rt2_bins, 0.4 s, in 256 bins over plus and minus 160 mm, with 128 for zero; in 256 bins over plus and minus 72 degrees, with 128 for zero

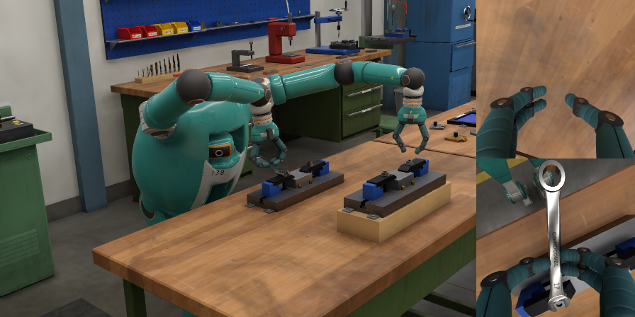R 346 -6 80, 6 11 -99, 37 92 12, 12, tips 0 -15 129, 12 14 130, -12 14 131. L 601 413 81, 0 -1 -100, -92 -39 0, 28, tips 0 23 145, 12 -22 146, -12 -22 147. Base. Camera 1601 -1388 665, -68 67 -28, 71 70 -5

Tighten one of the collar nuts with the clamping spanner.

0 136 143 128 128 127 103 255 128 128 128 128 129 129 128 128 128 128 128 128 128 128 128 198 128 128 128 128 128 128 128 128 128 128 128 128
